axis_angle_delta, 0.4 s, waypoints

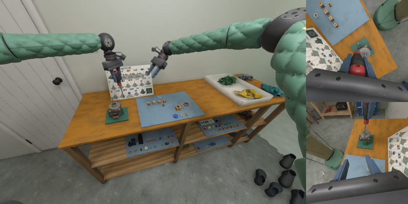R 815 73 1164, -46 55 -70, 77 64 0, 50. L 742 283 1158, -5 -11 -99, -88 48 -1, 33. Camera 148 9 1461, 78 6 -63, 7 -100 0

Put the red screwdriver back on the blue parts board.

right position: 0.4 0.3 -0.5; rotation: -0.31 0.94 0.17 0.3
left position: 1.4 -8.7 -2.2; rotation: -0.46 0.07 0.89 45.5; gripper: 1.8
